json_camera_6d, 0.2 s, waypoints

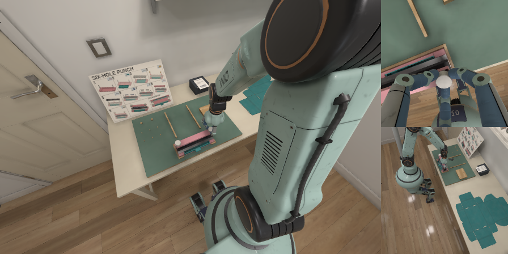R 111 10 686, 0 56 83, 90 37 -24, 23, tips 0 -19 146, 17 6 145, -16 12 146. Base. Head -26 56. Camera 1469, 0 -56 -83
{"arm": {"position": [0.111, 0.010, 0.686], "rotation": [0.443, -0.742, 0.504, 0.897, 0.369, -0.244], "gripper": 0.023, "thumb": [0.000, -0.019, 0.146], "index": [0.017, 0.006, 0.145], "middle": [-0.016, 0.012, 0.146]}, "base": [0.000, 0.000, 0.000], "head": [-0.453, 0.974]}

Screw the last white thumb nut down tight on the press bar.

{"arm": {"position": [0.111, 0.010, 0.684], "rotation": [0.534, -0.699, 0.475, 0.846, 0.445, -0.296], "gripper": 0.008, "thumb": [0.001, -0.005, 0.139], "index": [-0.004, 0.011, 0.136], "middle": [-0.004, -0.010, 0.134]}, "base": [0.000, 0.000, 0.000], "head": [-0.453, 0.974]}
